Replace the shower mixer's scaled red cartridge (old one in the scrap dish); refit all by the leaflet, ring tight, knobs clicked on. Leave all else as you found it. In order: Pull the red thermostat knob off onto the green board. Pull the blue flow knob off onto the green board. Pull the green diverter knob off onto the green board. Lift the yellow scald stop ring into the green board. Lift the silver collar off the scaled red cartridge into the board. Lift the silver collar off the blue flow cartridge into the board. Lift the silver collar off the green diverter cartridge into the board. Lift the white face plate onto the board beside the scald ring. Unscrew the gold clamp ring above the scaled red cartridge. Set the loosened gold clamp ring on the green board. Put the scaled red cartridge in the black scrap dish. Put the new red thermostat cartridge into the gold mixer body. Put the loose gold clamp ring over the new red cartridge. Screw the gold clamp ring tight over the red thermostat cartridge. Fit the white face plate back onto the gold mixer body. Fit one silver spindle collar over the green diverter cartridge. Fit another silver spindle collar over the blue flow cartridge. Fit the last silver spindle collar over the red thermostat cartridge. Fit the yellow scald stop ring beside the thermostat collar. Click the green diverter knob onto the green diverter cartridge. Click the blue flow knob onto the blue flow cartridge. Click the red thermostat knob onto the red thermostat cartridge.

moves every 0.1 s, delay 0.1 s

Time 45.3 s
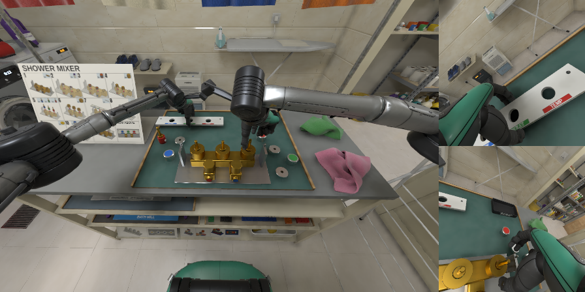C547 R527579327500600500560500580059t515510624i524584625m506584625r490540566l478539560e594535285 L469604384501600500500500400054t515488624i524420626m506419626r490457556l478458551e420551288 E501539

R500525499t500503500i500497500m500497500e500495500 Lt500501500i500498500m500498500
R499522499t500505500i500495500m500495500e500500500 L500500500500501500500t500502500i500498500m500498500
R499519500 Lt500505500i500494500m500494500r500500501l500501501
R499513500t500504500i500495500m500495500 Lt500508500i500492500m500492500r500502503
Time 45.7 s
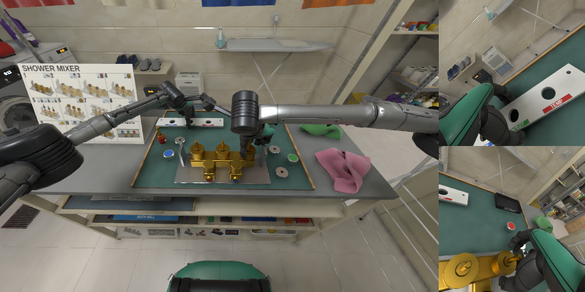C547 R527589327500600500560500580055t515512624i524582625m506582625r490540566l478539560e594533285 L469605384501600500499500400058t515490624i524418626m506417626r490458556l478458551e420551288 E501539

Rt500504500i500495500m500495500 Lt500506500m500494500r500501506l500501504
R500500499t500504500i500495500m500495500
Rt500504500i500495500m500495500 Lt501500500r500500503l501501506
Rt500504500i499500500m501500500 Lr500500502
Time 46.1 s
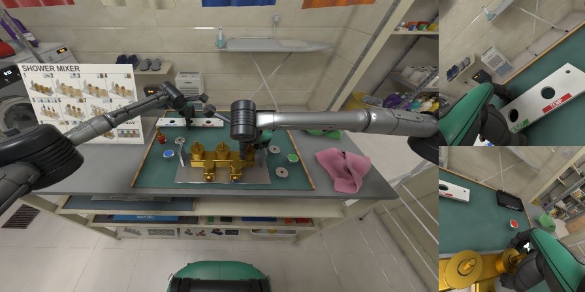C547 R527592327500600500560500580045t515516624i524577626m506576625r490540566l478539560e593534285 L469606384501600500499500400072t514497625i524410626m506410626r490460561l478460554e420552288 E501539

Ri499497499m500498499 Lr500500502l501501504
Rt501512498i499493499m500494498r500501498l501500498 L500499499r500500502l500500502
Rt502519496i499488498m499489497r500500497 L499499499r500500502
Rt502520495i499488498m500489497l501500497 Lr500500502l500500501
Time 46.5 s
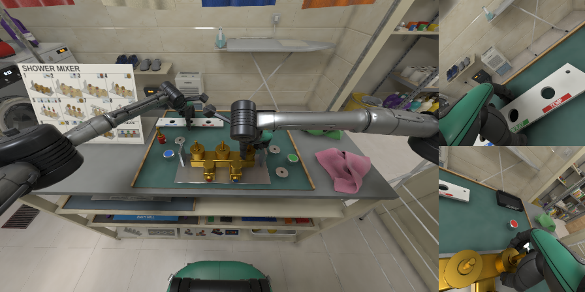C547 R527592326500600500560500580042t515519624i524576625m506576625r490541565l479539559e594534285 L469606384501600500499500400072t515497625i524410626m506410626r490460564l479461559e420551288 E501539

Rt501521495i499487498m500488497r500500497l501500497
Rr500500497
Rl500500498
Rr499500497l500500498
R500499500500491500500t502530491i498482496m499484495l500500498 L500498499
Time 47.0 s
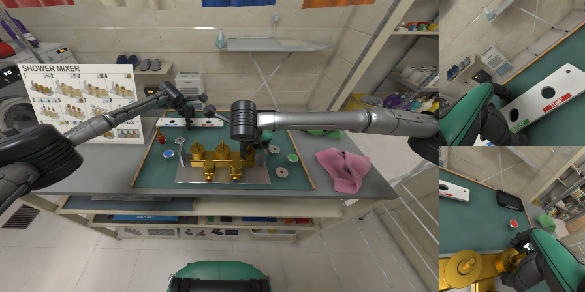C547 R527592326500600500560500580041t515519624i524575625m506575625r491540561l479539555e593534285 L469606384501600500499500400072t515497625i524410626m506410626r490460566l479461560e420551288 E501539

R500499500499475500500t503533490i498481496m499483495r500501497l500501498 L500496499
R500499499500463501500l500501498 L500492500
R500499499500459501500r500501498 L500488500
R499499499500458501500t503534489r499501499l500501499 L498485497500498500500t500495500i500504500m500506500
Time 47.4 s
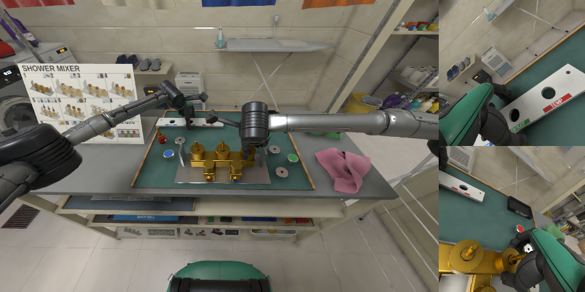C547 R527592327500600500535500594040t515519624i524575625m506574625r490541558l479540553e600533281 L469604384501600500499500400072t515497625i524410626m506410626r490460566l479461560e420551288 E501539

R499499499500458500500r499501499l500501499 L494484493500495500500t500489500i500510500m500511500
R499499499500458500500 L488483486500492500500t500489500i500511500m500512500
R499500499500459501500 L482480480500488500500t500491500i500509500m500505500
R500500499500459501500t502517496i499490498m500491497 L477478474499486500500t500497500m500503500
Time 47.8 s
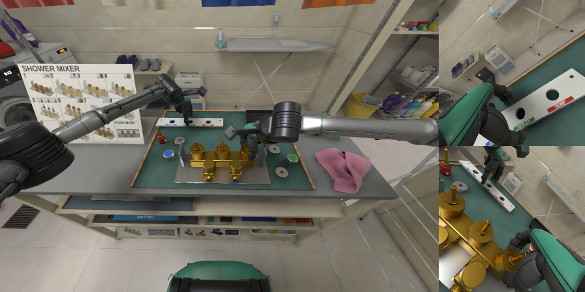C547 R527592327501600500485500599040t514519624i525575626m506574625r490542557l478541552e611533271 L467599382501600501503501400058t515490625i524416626m506418626r490460566l479461560e416549287 E501539

R500500499500458501500t501500500i500501500m500499500 L474477470499484500500t500502500i500501500e472489486
R499499499500466500500t501499500m500501500 L472479467499483501500t500495499i500504499m500505499r500500499l500500499
R499499499500482500500t500499500i500502500m500501500 L471480465499482501500t500499500i500501500m500501500r500500501l501500500
Rt500499500i500502500m500502500 L471481467499483501500t500495499i500503499m500502499r499500500
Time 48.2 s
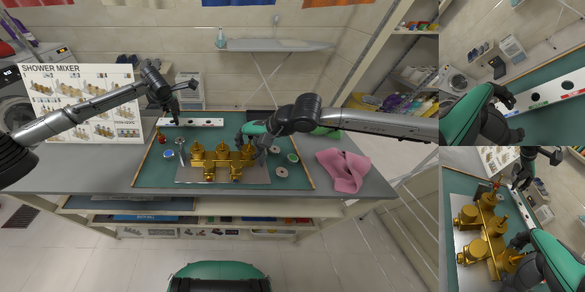C547 R527592327500600500431500572043t514517624i525576626m505575625r490542557l478541551e616532266 L456589370501600501526501403048t515485624i524423626m506423625r490460566l479461560e405545281 E501539

R500500499t500498500i500503500m500502500 L473484469499485500500t500501500i500498500m500498500r500500501
R501500499500510500500t500492500i500507500m501508500r500500503l500499503 L477490474499488500500
R501501500499527500500t501488500i499512500m501515500r500499504 L483497480499490500500
R500500500500540500500t501485500i499516500m501517500r501497505e492497510 L489500487498493501500
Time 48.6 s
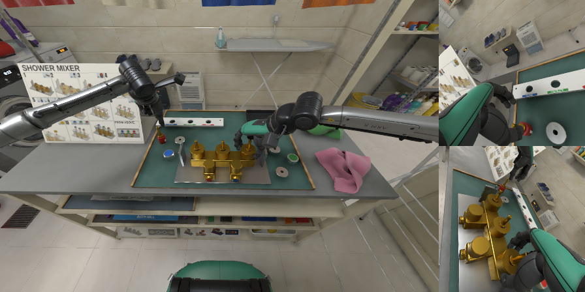C547 R527591326500600500430500571050t514514624i525580626m505579626r490542557l478541552e616532266 L446583358501600501546501411045t515483624i524423625m506423625r490460566l479461560e396543274 E501539

R499499501500546500500i499511500m500510500r500499505l501498503 L495501494
R499497505501540500500r500500504l501498503
R498496514501523499500r500501504l501499503 L500500500500500500500
R500495520r500500502
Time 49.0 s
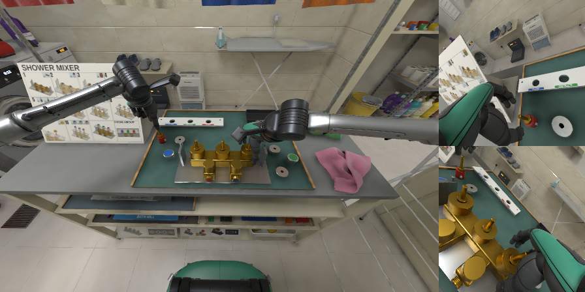C547 R527591326499600499473501596079t515500625i524594626m506594626r490540563l478539556e611532271 L443583354500600500551500414046t515483624i524423625m506423625r490460566l479461560e394543272 E501539

R507496522r500500502l500500502
R511498521
R511499522
R505499522t499510502l500501501
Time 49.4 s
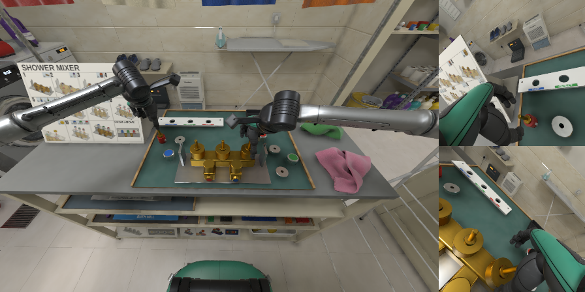C547 R528590334500600499485501599088t516491623i523595626m506594626r490540566l479538559e609531274 L443583354500600500551500414046t515483624i524423625m506423625r490460566l479461560e394543272 E501539

R497499522t503512502
R488499518t506513502
R482499512t509512502
R479499504t512508502
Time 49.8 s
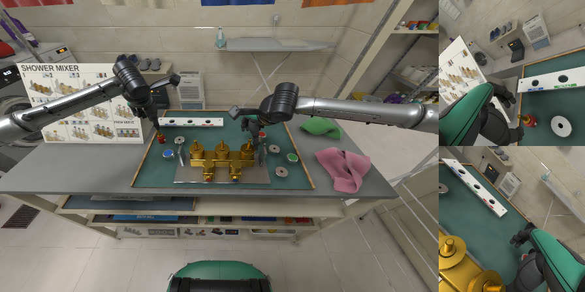C547 R529590342500600500485500599081t507498623i523595626m506594626r490540566l478539560e606531276 L443583354500600500551500414046t515483624i524423625m506423625r490460566l479461560e394543272 E501539

R478500495t514503501
R481501488t514497501
R486501483t509493500
R495501481t505490500
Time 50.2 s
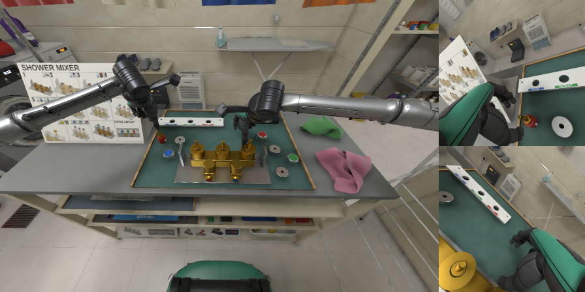C547 R521589342500600500485500599068t518511625i523595626m506594626r490540566l478539560e602531280 L443583354500600500551500414046t515483624i524423625m506423625r490460566l479461560e394543272 E501539

R502500479t500489499
R509500482t497489499
R515500487t495490498
R519500493t493492499e515496487
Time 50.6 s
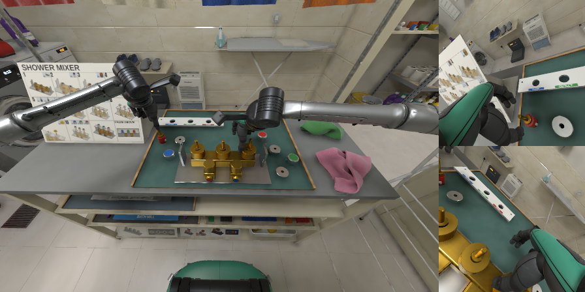C547 R521590335500600500485500599077t525503625i523595626m506594626r490540566l478539560e604532278 L443583354500600500551500414046t515483624i524423625m506423625r490460566l479461560e394543272 E501539

R520500501t491495499
R518499509t490499500
R515499515t489504500
R509499520t488508501
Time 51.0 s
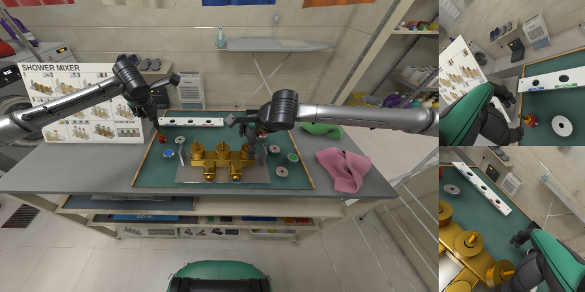C547 R527590334500600500485500599090t522489623i523595626m506594626r490540566l478539560e608531274 L443583354500600500551500414046t515483624i524423625m506423625r490460566l479461560e394543272 E501539

R500499523t492512501
R491499520t499511501
R485499514t504510502
R481499507t508507502
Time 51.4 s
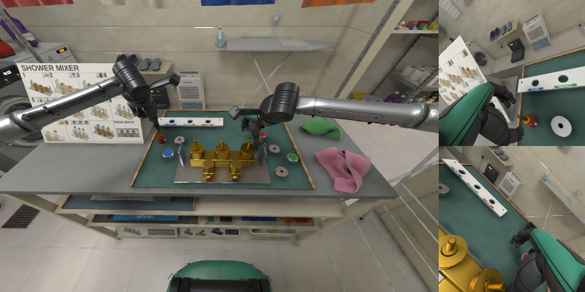C547 R529590342500600500485500599082t505497623i523595626m506594626r490540566l478539560e606531276 L443583354500600500551500414046t515483624i524423625m506423625r490460566l479461560e394543272 E501539

R479499500t511504502
R481500495t514500502
Rt516494501
Rt514490500
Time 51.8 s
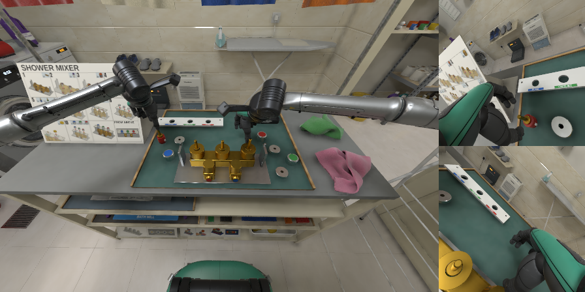C547 R522589343500600500485500599069t508511624i523595626m506594626r490540566l478539560e602531279 L443583354500600500551500414046t515483624i524423625m506423625r490460566l479461560e394543272 E501539

R499501497t509488499
Rt505488499
R500501498t500487499
Rt497487498
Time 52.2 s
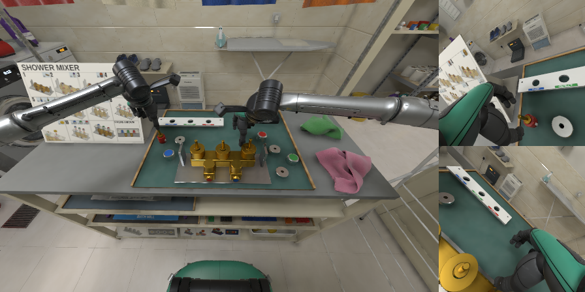C547 R521589343500600500485500599073t522506625i523595626m506594626r490540566l478539560e601531280 L443583354500600500551500414046t515483624i524423625m506423625r490460566l479461560e394543272 E501539

Rt495488498
Rt493488498
Rt491488498
Rt489487498
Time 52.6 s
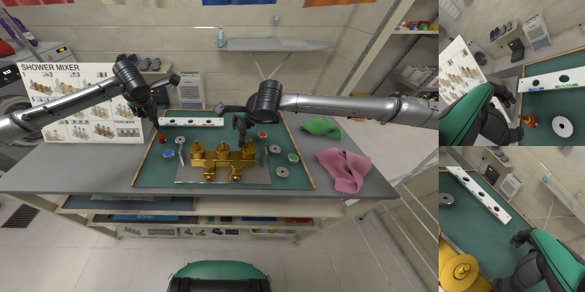C547 R521589343500600500486500599077t524502625i523595626m506594626r490540566l478539560e601531280 L443583354500600500551500414046t515483624i524423625m506423625r490460566l479461560e395543272 E501539

R501500495t487487497
R498500489t486487497
R497500482t485486496
R501500479t484485496
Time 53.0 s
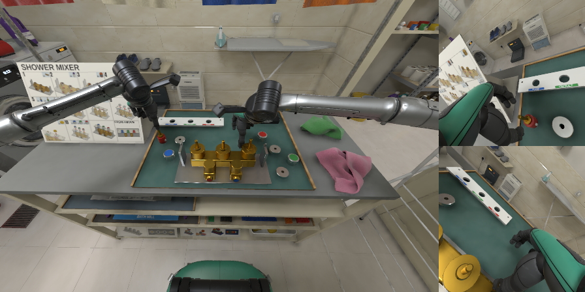C547 R520589342500600500486500599077t522503625i523595626m506594626r490540566l478539560e601531280 L443583354500600500551500414046t515483624i524423625m506423625r490460566l479461560e395543272 E501539

R509499480t484487495
R516499485t484492496
R519499491t487500498
R520499499t492505500
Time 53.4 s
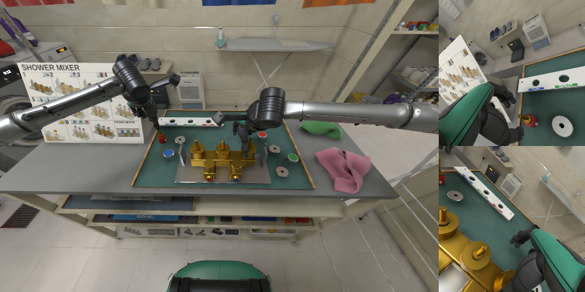C547 R522589335500600500486500599093t512487621i523595626m506594626r490540566l478539560e604531278 L443583354500600500551500414046t515483624i524423625m506423625r490460566l479461560e395543272 E501539

R518499505t499507501
R514499511t507508503
R509499515t510508503
R502499518t509507503
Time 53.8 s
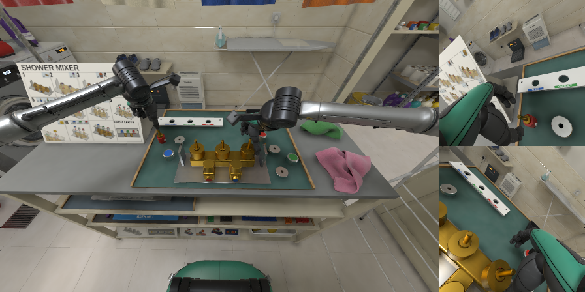C547 R529589336500600500485500599087t505493621i523595626m506594626r490540566l478539560e609531274 L443583354500600500551500414046t515483624i524423625m506423625r490460566l479461560e394543272 E501539

R495499519t509508503
R487500516t511508502
R481500510t513509502
R477499502t514506502
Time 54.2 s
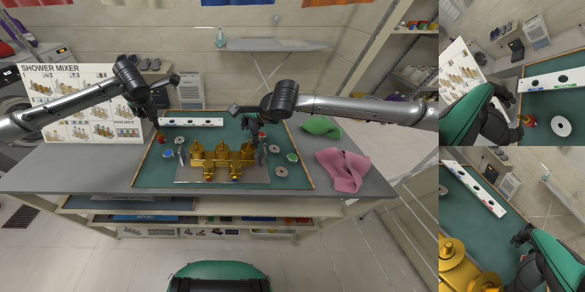C547 R529589342500600500485500599084t507496623i523595626m506594626r490540566l478539560e606531276 L443583354500600500551500414046t515483624i524423625m506423625r490460566l479461560e394543272 E501539

R477500493t517502501e487497510
R481501486t516495500
R488501481t509491499
R496500480t503490499
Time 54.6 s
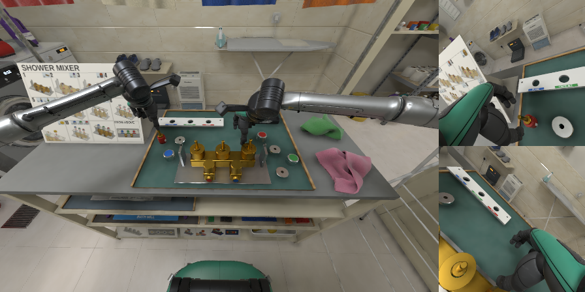C547 R521589342500600500484500599070t521509625i523595626m506594626r490540566l478539560e602530280 L443583354500600500551500414046t515483624i524423625m506423625r490460566l479461560e395543272 E501539

R504499481t499491499
R511499484t497493499
R515500489t496494500
R518500496t494495500
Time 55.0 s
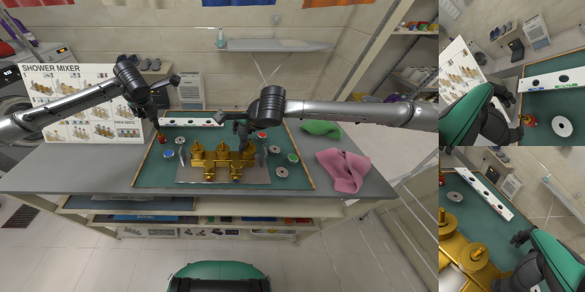C547 R521589335500600500485500599080t527500624i523595626m506594626r490540566l478539560e604530278 L443583354500600500551500414046t515483624i524423625m506423625r490460566l479461560e394543272 E501539

R519500503t492498500
R518500510t491502500
R513499516t489506501
R506499521t488510501
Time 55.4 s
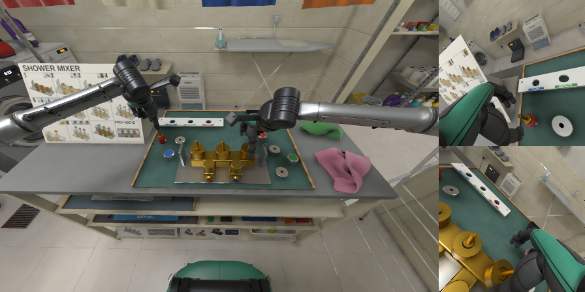C547 R527589334500600500485500599090t525490623i523595626m506594626r490540566l478539560e609531274 L443583354500600500551500414046t515483624i524423625m506423625r490460566l479461560e395543273 E501539

R498499524t490513501
R489499520t498514502
R485499514t503511502
Rt507508502
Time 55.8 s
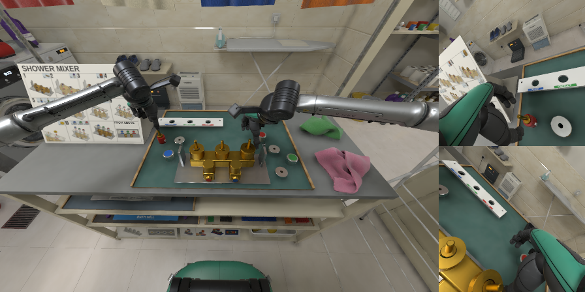C547 R529589342500600500485500599082t505498623i523595626m506594626r490540566l478539560e606531276 L443583354500600500551500414046t515483624i524423625m506423625r490460566l479461560e394543272 E501539

R495499501t510504501
Rt511500501
Rt511497500
Rt511494500
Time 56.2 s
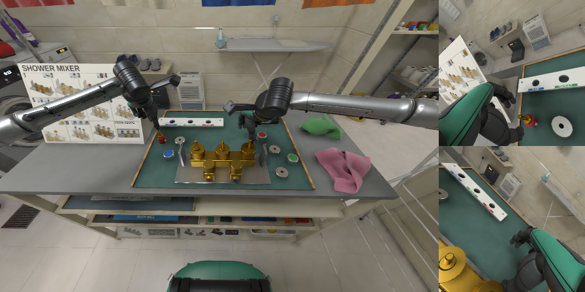C547 R527588344500600500485500599071t509508624i523595626m506594626r490540566l478539560e605531278 L443583354500600500551500414046t515483624i524423625m506423625r490460566l479461560e394543272 E501539

Rt510492500
Rt510490500
R493501497t509488500
R486501496t509487499
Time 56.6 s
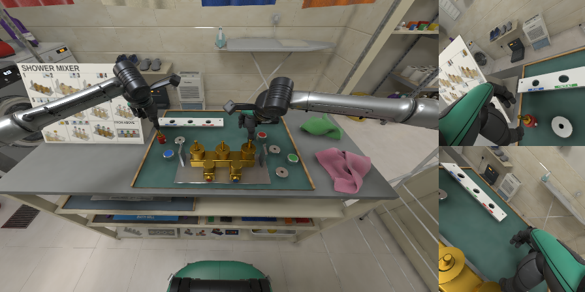C547 R527588344500600500485500599071t513508625i523595626m506594626r490540566l478539560e605531277 L443583354500600500551500414046t515483624i524423625m506423625r490460566l479461560e394543272 E501539

R481502492t509485499
R482502487t508483498
R487502481t505481497
R495502478t500480497
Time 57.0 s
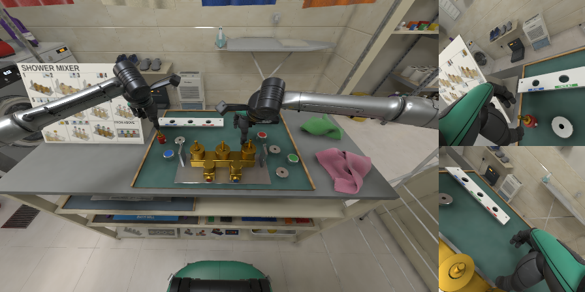C547 R521588342500600500485500599072t522507626i523595626m506594626r490540566l478539560e602531279 L443584354500600500551500414046t515483624i524423625m506423625r490460566l479461560e395543272 E501539

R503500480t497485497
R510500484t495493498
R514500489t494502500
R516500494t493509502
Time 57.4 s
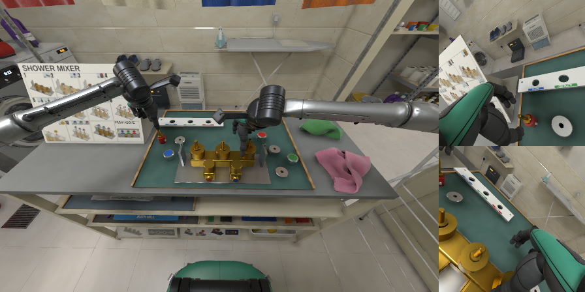C547 R521588335500600500485500599092t522488622i523595626m506594626r490540566l478539560e604531278 L443583354500600500551500414046t515483624i524423625m506423625r490460566l479461560e394543272 E501539

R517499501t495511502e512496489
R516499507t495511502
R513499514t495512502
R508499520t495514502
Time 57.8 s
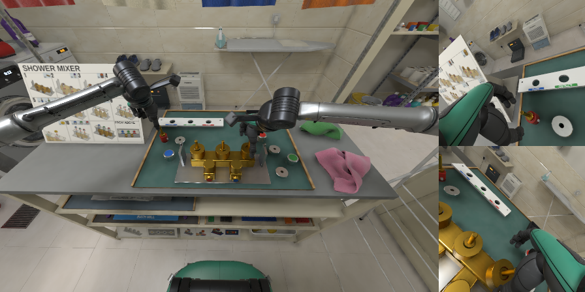C547 R528589334500600500485500599089t518491623i523595626m506594626r490540566l478539560e609530274 L443583354500600500551500414046t515483624i524423625m506423625r490460566l479461560e394543273 E501539

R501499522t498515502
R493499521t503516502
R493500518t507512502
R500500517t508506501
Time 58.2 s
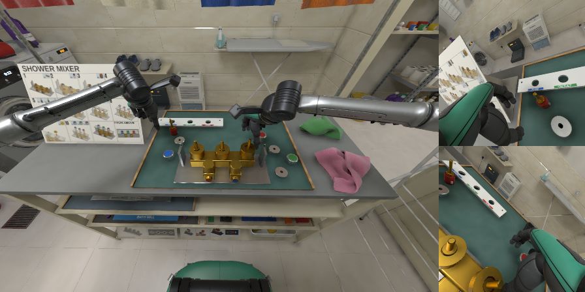C547 R529588341500600500485500599076t508503624i523595626m506594626r490540566l478539560e607530275 L443583354500600500551500414046t515483624i524423625m506423625r490460566l479461560e394543272 E501539

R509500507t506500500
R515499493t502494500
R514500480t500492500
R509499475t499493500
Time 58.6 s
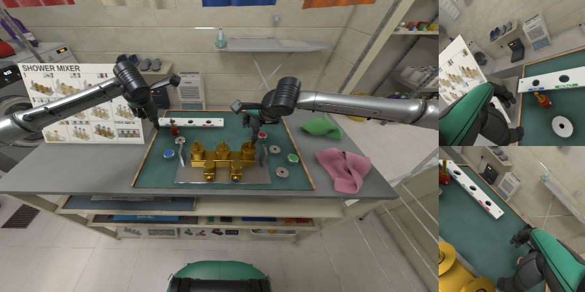C547 R532589344500600500485500599073t516507625i523595626m506594626r490540566l478539560e608531275 L443583354500600500551500414046t515483624i524423625m506423625r490460566l479461560e394543272 E501539

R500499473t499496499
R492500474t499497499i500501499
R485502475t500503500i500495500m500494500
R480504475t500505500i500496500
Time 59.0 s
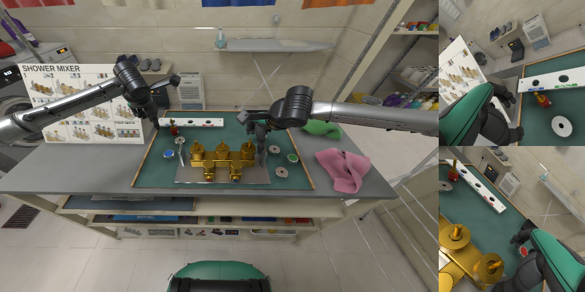C547 R533588334500600500485500599080t515499625i523595626m506594626r490540566l478539560e612531270 L443583354500600500551500414046t515483624i524423625m506423625r490460566l479461560e394543272 E501539

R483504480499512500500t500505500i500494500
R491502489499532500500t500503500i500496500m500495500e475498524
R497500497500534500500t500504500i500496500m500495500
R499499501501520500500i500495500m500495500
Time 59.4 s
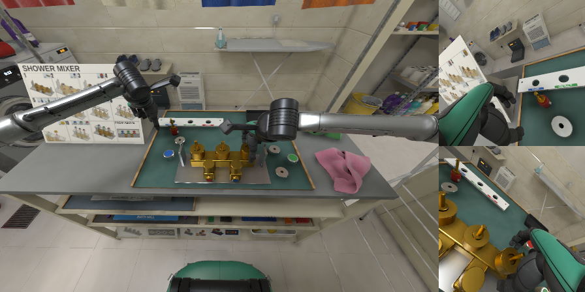C547 R527590326500600500504500600069t515504625i523589625m506588626r490540566l478539560e607531275 L443583354500600500551500414046t515483624i524423625m506423625r490460566l479461560e394543272 E501539

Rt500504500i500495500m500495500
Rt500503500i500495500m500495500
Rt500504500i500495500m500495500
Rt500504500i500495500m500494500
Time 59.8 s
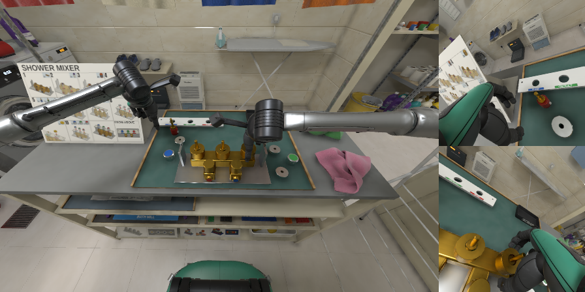C547 R527589326499600501521500598059t515508625i523583625m506581626r490540566l478539560e603531278 L443583354500600500551500414046t515483624i524423625m506423625r490460566l479461560e394543272 E501539

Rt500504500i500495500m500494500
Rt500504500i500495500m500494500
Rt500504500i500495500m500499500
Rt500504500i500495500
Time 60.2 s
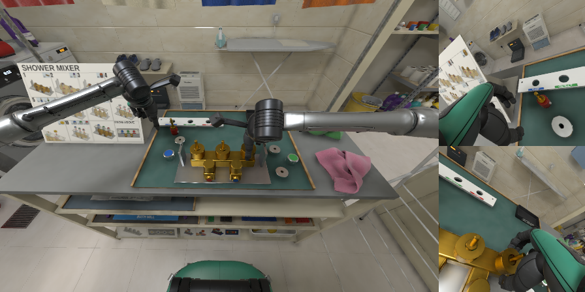C547 R527589327500600500521500598048t515513625i523577625m506576626r490540566l478539560e603531278 L443583354500600500551500414046t515483624i524423625m506423625r490460566l479461560e394543272 E501539

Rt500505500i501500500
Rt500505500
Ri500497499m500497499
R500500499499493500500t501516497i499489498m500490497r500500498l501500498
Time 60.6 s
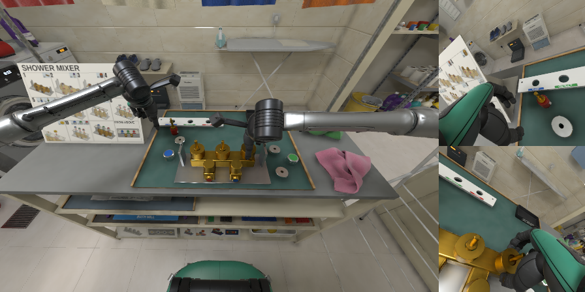C547 R527589326500600500521500598045t515517625i524576626m506576626r490540566l478539560e603531278 L443583354500600500551500414046t515483624i524423625m506423625r490460566l479461560e394543272 E501539

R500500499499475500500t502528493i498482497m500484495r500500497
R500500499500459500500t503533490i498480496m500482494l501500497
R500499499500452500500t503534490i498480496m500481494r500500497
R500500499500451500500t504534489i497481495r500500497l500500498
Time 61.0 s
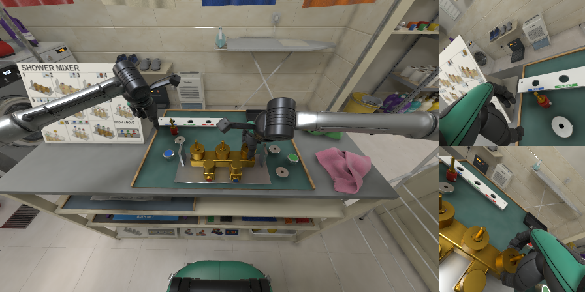C547 R527590326500600499492501600040t515519624i524574626m506575625r490540564l479539558e609531273 L443583354500600500551500414046t515483624i524423625m506423625r490460566l479461560e394543272 E501539

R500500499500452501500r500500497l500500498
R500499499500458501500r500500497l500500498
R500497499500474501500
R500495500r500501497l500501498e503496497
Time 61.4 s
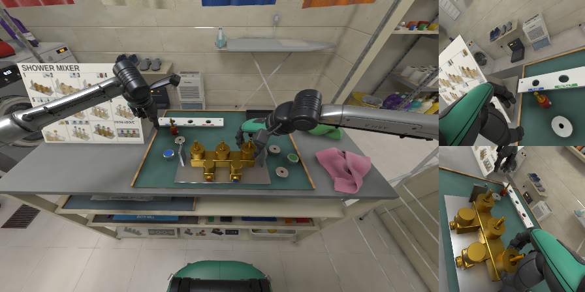C547 R527590326501600500434501575040t515519624i524574626m506575625r490540560l479540555e615531266 L443583354500600500551500414046t515483624i524423625m506423625r490460566l479461560e394543272 E501539

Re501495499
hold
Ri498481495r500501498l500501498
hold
